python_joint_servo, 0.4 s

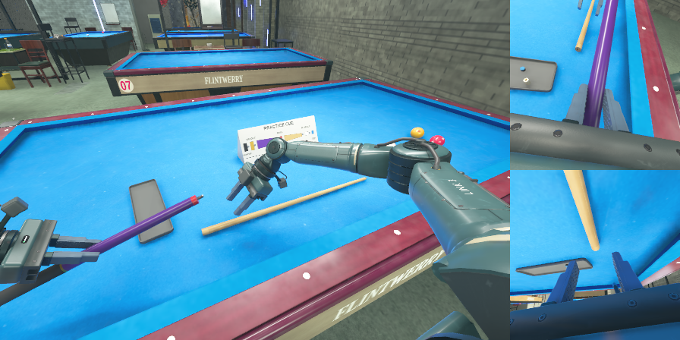R joints 77 44 -93 73 124 -57 -81, 553 -166 98, 5 65 -76, -99 -3 -10, 50. L joints 73 55 -87 84 -41 59 -84, 498 172 146, 0 -83 -56, -100 0 0, 23. Torso joints 373. Base. Head -24 36. Camera 110 -35 556, 74 -33 -59, -41 -91 0
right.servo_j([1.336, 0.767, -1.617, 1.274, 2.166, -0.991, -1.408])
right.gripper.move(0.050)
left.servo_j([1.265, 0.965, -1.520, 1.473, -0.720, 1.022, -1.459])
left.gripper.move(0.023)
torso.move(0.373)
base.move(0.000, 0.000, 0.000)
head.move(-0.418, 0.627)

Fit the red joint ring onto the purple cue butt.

right.servo_j([1.283, 0.685, -1.588, 1.068, 2.236, -1.102, -1.471])
left.servo_j([1.267, 0.966, -1.521, 1.474, -0.723, 1.023, -1.456])
left.gripper.move(0.000)
head.move(-0.416, 0.627)
